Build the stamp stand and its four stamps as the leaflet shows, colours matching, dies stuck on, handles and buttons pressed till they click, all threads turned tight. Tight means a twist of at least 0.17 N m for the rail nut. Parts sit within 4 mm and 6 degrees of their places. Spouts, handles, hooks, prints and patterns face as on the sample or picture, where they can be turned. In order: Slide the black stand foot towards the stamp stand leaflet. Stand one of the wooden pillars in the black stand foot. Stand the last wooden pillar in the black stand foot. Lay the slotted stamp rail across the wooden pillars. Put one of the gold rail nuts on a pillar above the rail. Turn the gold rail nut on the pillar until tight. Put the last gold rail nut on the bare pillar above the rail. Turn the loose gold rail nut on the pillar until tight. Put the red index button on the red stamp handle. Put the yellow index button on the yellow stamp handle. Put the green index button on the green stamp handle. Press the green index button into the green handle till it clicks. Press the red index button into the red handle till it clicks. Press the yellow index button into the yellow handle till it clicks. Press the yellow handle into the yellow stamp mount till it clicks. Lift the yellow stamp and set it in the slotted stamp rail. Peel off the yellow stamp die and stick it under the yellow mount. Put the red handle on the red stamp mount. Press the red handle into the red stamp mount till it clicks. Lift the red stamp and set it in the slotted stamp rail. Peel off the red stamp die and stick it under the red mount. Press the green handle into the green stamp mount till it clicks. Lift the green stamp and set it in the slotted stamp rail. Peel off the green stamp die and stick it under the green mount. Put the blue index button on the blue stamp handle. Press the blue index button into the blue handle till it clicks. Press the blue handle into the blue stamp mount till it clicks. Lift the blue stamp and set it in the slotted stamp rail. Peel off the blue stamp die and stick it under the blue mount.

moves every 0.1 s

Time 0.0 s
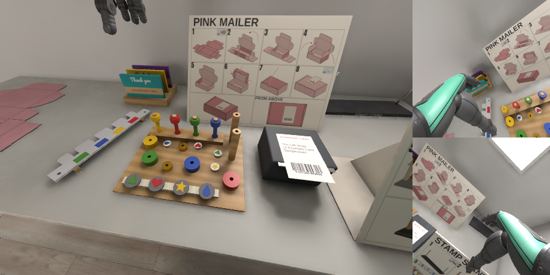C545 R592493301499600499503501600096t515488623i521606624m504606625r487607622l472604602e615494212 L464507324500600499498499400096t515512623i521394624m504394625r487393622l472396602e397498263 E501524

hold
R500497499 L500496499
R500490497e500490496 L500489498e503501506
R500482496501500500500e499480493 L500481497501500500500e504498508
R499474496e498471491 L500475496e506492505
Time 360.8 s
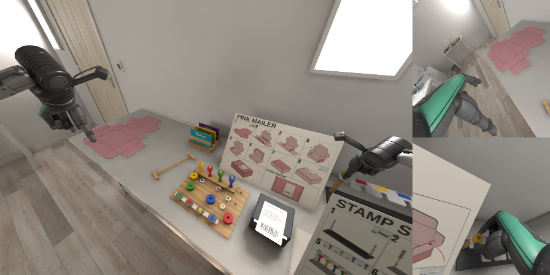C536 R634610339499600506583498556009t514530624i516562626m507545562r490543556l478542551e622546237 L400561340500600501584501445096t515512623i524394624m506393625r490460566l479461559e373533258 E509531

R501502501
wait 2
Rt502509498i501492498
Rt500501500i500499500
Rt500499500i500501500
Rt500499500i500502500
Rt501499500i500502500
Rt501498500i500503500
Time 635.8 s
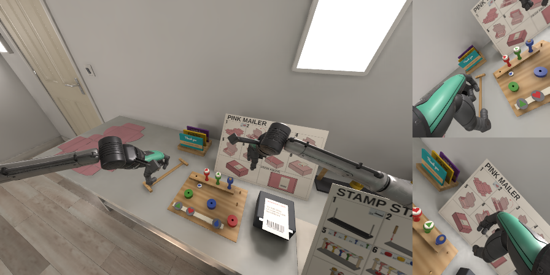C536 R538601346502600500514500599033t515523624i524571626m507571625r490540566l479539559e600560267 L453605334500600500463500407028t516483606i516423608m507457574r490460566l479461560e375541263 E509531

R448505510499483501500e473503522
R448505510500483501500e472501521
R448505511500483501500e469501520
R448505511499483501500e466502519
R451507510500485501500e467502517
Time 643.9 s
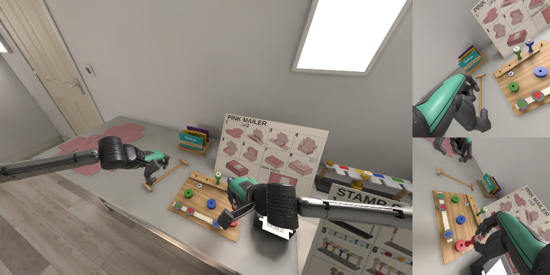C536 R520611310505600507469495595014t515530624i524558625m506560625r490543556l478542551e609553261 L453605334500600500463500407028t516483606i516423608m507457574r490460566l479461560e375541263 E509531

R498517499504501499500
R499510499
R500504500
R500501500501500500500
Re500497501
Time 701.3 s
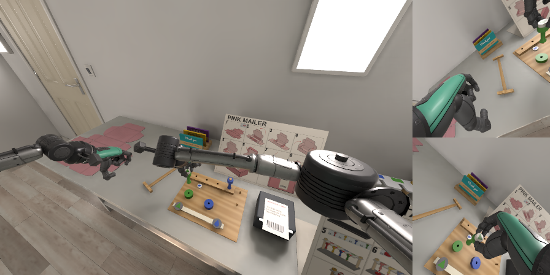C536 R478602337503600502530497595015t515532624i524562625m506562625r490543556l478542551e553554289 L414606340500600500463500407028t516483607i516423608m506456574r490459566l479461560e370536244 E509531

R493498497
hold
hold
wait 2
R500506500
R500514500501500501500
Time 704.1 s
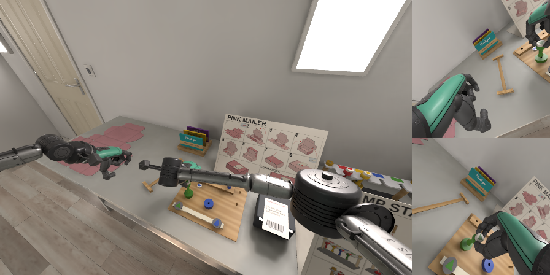C536 R477619338501600504528496596015t515532624i524561625m506562625r490543556l478542551e551564286 L414605340500600500463500407028t516483607i516423608m506456574r490459566l479461560e370536244 E509531

R501504500
R501501500
R501498500
R501495500
R500495500
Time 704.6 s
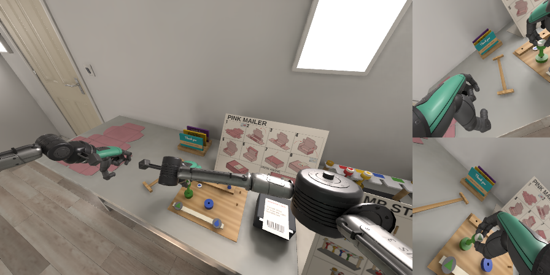C536 R478618337502600503528497596014t515532624i524561625m506562625r490543556l478542551e552564286 L414605340500600500463500407028t516483607i516423608m506456574r490459566l479461560e370536244 E509532

hold
hold
hold
hold
R500501499499501500500
R499503499498501499500
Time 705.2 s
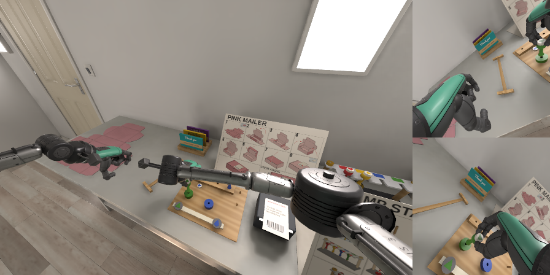C536 R477617337502600502529497596014t515532624i524561625m506562625r490543556l478542551e551563286 L414605340500600500463500407028t516483607i516423608m506456574r490459566l479461560e370536244 E509531

R499506499
R500507500
R501507500
R501507500
hold
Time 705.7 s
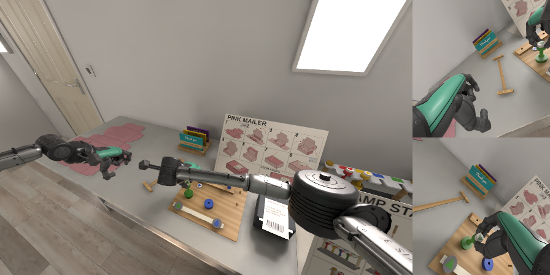C536 R477620338503600502529498596014t515532624i524561625m506562625r490543556l478542551e550564286 L414605340500600500463500407028t516483607i516423608m506456574r490459566l479461560e370536244 E509531

hold
R500505499
Rt504518494m500488494
hold
hold
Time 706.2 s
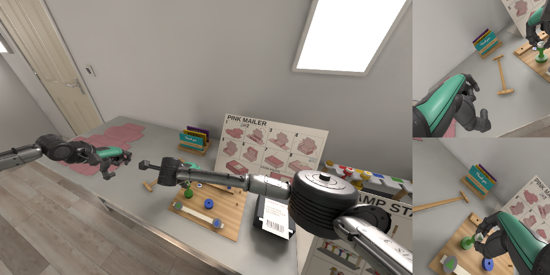C536 R477620338503600502529498596014t515532624i524561625m506562625r490543556l478542551e550565286 L414605340500600500463500407028t516483607i516423608m506456574r490459566l479461560e370536244 E509531

hold
hold
R501509500
R501513500
R501515500
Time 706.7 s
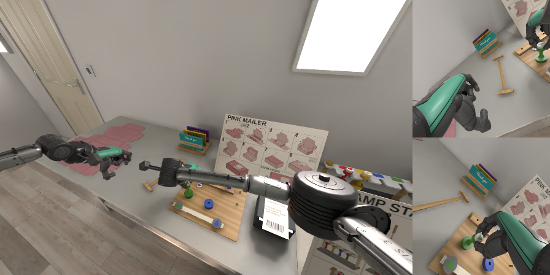C536 R477621338503600502529498596014t516532624i524561625m506562624r490543556l478542551e550565286 L414605340500600500463500407028t516483607i516423608m506456574r490459566l479461560e370536244 E509531

R500516499
Rt502520493m500491497
hold
R501514500
hold
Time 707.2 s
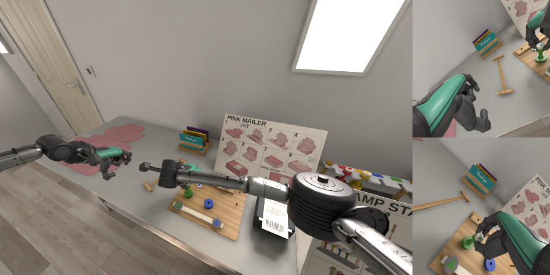C536 R477622338502600503529497596015t515532623i524562625m506562625r490543556l478542551e550566286 L414605340500600500463500407028t516483607i516423608m506456574r490459566l479461560e369536245 E509531

R501514500
hold
R501513500 L500500502
R501508500 L501497502500501500500
R501501500 L505494501
R501485500 L518495496500504500500
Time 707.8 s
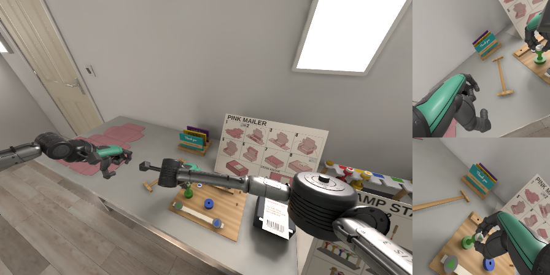C536 R477621337503600501529498596014t515533623i524562625m506562625r490543556l478542551e550565285 L415603340500600500462500408028t516483607i516423608m506456574r490459566l479461560e370536244 E509531

R502468500500499501500e508485506 L532497491500508500500
R508454499503498504500e520481506 L543499487500510500500
R515450499506497508500e532484503 L549499485500511500500
R521450499507496511500e543488498 L551499485500512500500
R525453498508494513500e549490494 L551501485500512500500
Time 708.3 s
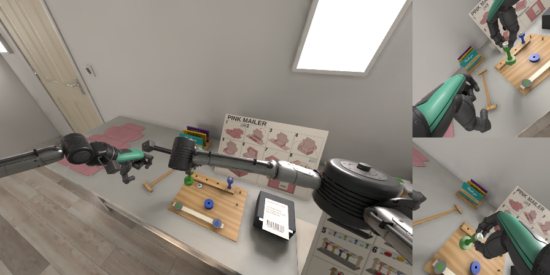C536 R483597337490599509525493597014t515533623i524562625m506562625r490543556l478542551e563558287 L439603333500600500445500417028t516483607i516423608m506456574r490459566l479461560e370538249 E509531

R526453498509494514500e550492490 L550501486500512500500
R526454498510494514500e548493486 L549502486499511500500
R526454499510494513500 L544505487500510500500
R526454499509494513500 L539511488500509500500
R526454498509494514500 L531520490500508500500
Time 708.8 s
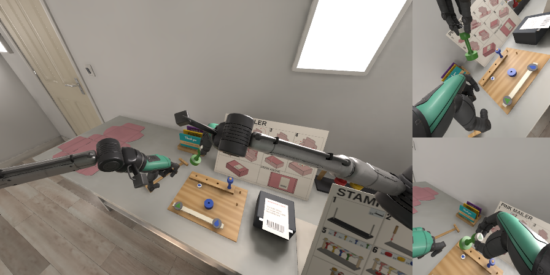C536 R496573337464590524517482597014t515533623i524562625m506562625r490543556l478542551e587555279 L462606326499600500430500428028t516483607i516423608m506456574r490459566l479461560e374543261 E509531

R526454498509494514500e538494475 L524528493500506500500
R526455498509494514500e536493473 L515536496
R525455499510493514500e533494471 L508541498500502499500
R525456499510493514500 L503540499
R525455499509494514500 L501534500
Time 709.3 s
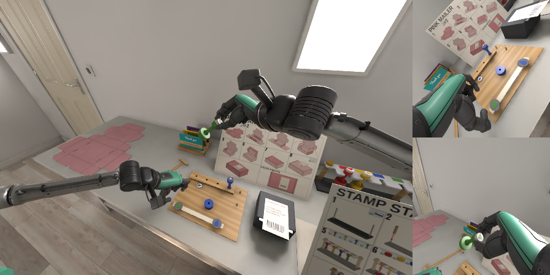C536 R508548337440573532512469594014t515533623i524562625m506562625r490543556l478542551e606552265 L468626324500600500427500432028t516483607i516423608m506456574r490459566l479461560e379551268 E509531

R525456499509494514500 L500524500
R524457499509494513500 L499515500
R522462499508495512500 L500507499
R518469499507496510500e511494482
R512478499505497507500e507494488 L500500500
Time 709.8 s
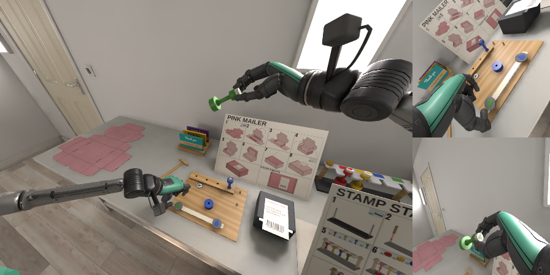C536 R519528337423554535512458590014t515533623i524562625m506562625r490543556l478542551e615550252 L468631324500600500427500432028t516483607i516423608m506456574r490459566l479461560e380554269 E509531

R507486500503498505500
hold
hold
R500500500
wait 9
Rt502517494m500489495
hold
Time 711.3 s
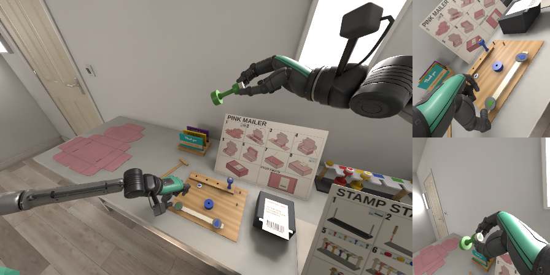C536 R520526337421551535512457589014t515533623i524562625m506562625r490543556l478542551e616549250 L468631324500600500427500432028t516483607i516423608m506456574r490459566l479461560e380554269 E509531

hold
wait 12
L500505500
L500511499500500501500
L500516499e504504505
L500517499
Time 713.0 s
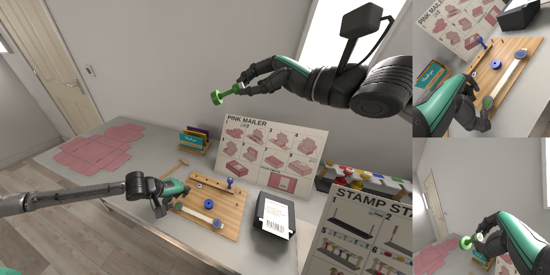C536 R520526337421551535512457589014t515533623i524562625m506562625r490543556l478542551e616549251 L468635324499600500427499432028t516483607i516423608m506456574r490459566l479461560e381555270 E509531

L501514500500499500500
L500511499
hold
hold
L500500500
hold
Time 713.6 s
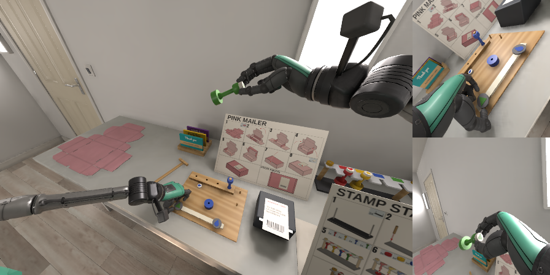C536 R520525337421551535512457589014t515533623i524562625m506562625r490543556l478542551e616549251 L468640324499600500427499431028t516483607i516423608m506456574r490459566l479461560e382557271 E509531

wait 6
Lt501495500i500505500
hold
Li501505500
Lt500498500i500505500
Li500505500
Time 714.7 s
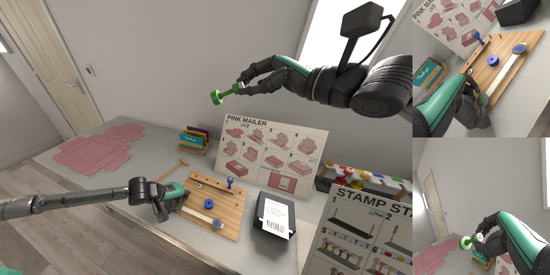C536 R520526337421551535512457589014t515533623i524562625m506562625r490543556l478542551e616549250 L468640324499600500427499431020t517478607i517430608m506456574r490459566l479461560e382557271 E509531

Lt500499500i500505500
Lt501497500i501505500
Lt501496500i500501500
Lt500498499i500502499
Lt500496498i501504498m500500497r500500497l500500498
hold
Lm500500497r500500497l500500497
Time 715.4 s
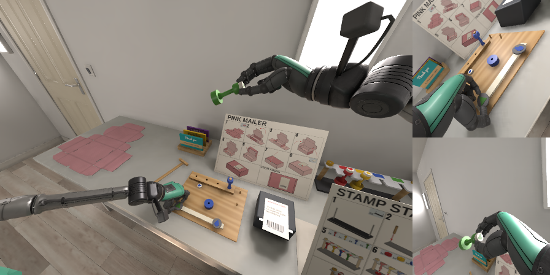C536 R520526337421551535512457589014t515533623i524562625m506562625r490543556l478542551e616549251 L468640324499600500427499431017t517476607i517433608m506456572r490459564l479460558e382557271 E509531

Li501505498m500500497r500500497
Lm500500497r500500497l501499498
Lm500500497r500500497l501499498
hold
Lm500500497r500499497l500500498
hold
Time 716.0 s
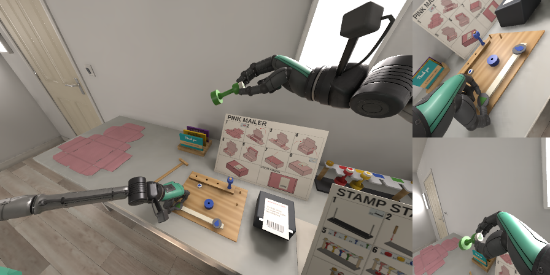C536 R520526337421551535512457589014t515533623i524562625m506562625r490543556l478542551e616549251 L468640324499600500427499431017t517476607i518433608m507456567r490459559l479460554e382557271 E509531

Lm500500497r500499497l500500498
hold
hold
Lm500499498r499499499l500499499
Rm500488494
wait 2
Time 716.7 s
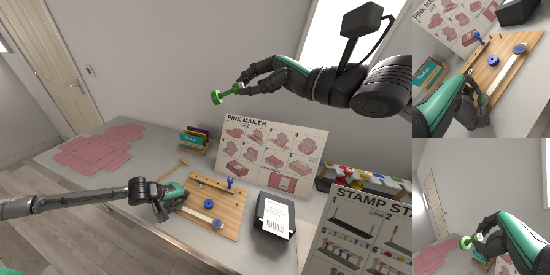C536 R520525337421551535512457589014t515533623i524562625m506562625r490543556l478542551e616549251 L468640324499600500427499431017t517476607i518433608m507455563r490458556l478459551e382557271 E509531

Rt502515495i498492497m499489494
Rt502511497i498494498m499491495
hold
Rm500492496
Ri499494499
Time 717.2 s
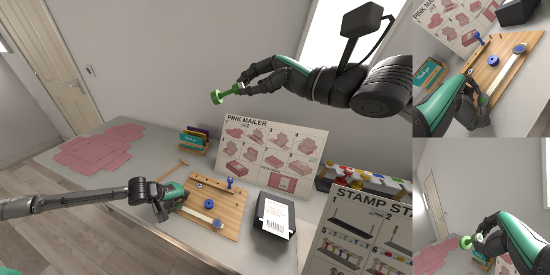C536 R520525337421551535512457589014t516532624i524562625m505561624r490543556l478542551e616549251 L468640324499600500427499431017t517476607i518433608m507455562r490458556l478458551e382557271 E509531

hold
hold
hold
Rt500512496i499494498m500494497 L501494500
L501486500
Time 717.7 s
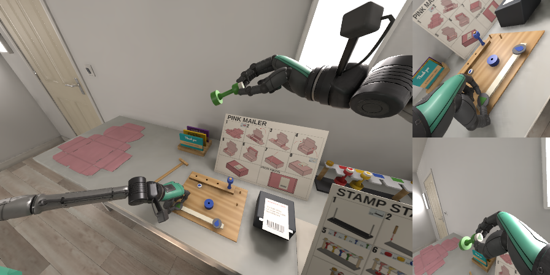C536 R520526337421551535512457589014t516532624i524562625m505561624r490543556l478542551e616549250 L468639323500600500427499431017t517476607i518433608m507455562r490458556l478458551e382557271 E509531

L501475501498499500500
L501468502495498500500
L502469505491496500500
L504474507487493499500
L505478509484492499500
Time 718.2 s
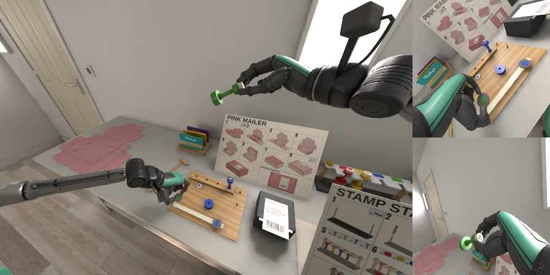C536 R520525337421551535512457589014t516532624i524562625m505561624r490543556l478542551e616549251 L469625325500599488432492427017t517476607i518432608m507455562r490458556l478458551e381552272 E509531

L505479509483492499500
L505480509483492499500
L505480508483491499500
L505480508483491500500e512495517
L505480508483492500500
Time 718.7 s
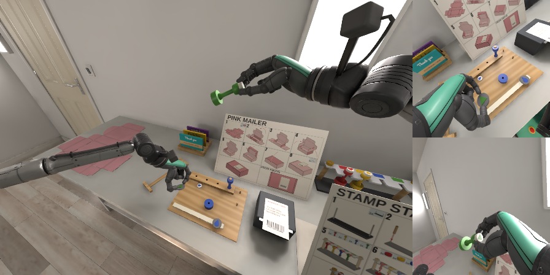C536 R520525337421551535512457589014t516532624i524562625m505561624r490543556l478542551e616549251 L471615328506591459443469424017t517476607i518432608m507455562r490458556l478458551e387551280 E509531

Rt499512496m501495498 L505480508484492499500
L505481508484491499500
L504481508484491499500
L504481508483492499500
L505481507483492500500
